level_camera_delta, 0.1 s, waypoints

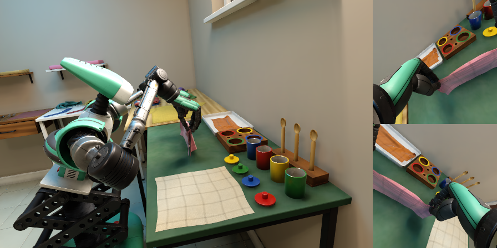R -12 277 787, -1 100 1, 99 1 16, 0, tips 15 32 124, 23 45 124, 5 45 124, -13 47 121, -28 49 109. L -43 278 982, 1 100 0, -99 2 -16, 0, tips 16 -35 124, 17 -49 125, 4 -45 125, -12 -47 121, -27 -49 109. Base. Camera 1189, -4 31 95, 99 11 0

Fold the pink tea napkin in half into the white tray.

R505495516501500495500t502518494i497493496m500497498r500500500l500501500 L504495517500500498500t501482494i502512495m500504497r500499500l500499500 B500500500
